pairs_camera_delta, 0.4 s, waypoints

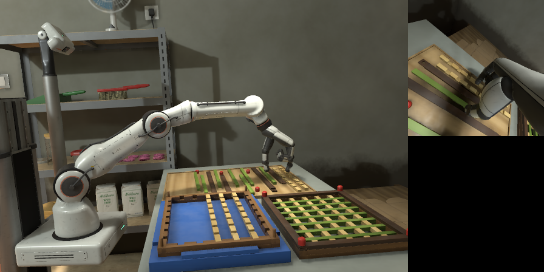R 321 138 1414, -5 99 13, 99 3 14, 47, tips 21 19 177, 21 113 178, 9 62 105, -14 57 94, -30 56 85. Base. Camera 1171, -6 -99 -14

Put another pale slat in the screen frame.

position x=+2 y=+14 z=+2 rotation rx=+0.0 ry=+0.1 rz=-0.6 grip=-1 thumb thumb_x=+0 thumb_y=+0 thumb_z=+0 middle middle_x=+0 middle_y=+0 middle_z=+0 ring ring_x=+0 ring_y=+0 ring_z=+0 little little_x=+0 little_y=+0 little_z=+0 | base forward=+0 left=+0 turn_left=+0.0
